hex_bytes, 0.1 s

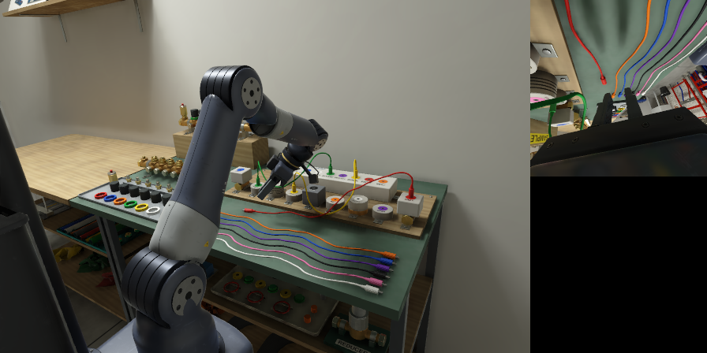R -40 415 922, -65 75 9, -13 1 -99, 24. Base. Camera 1362, -3 37 93, 100 8 0

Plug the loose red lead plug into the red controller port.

82C7AD85C88075D854C79800800800
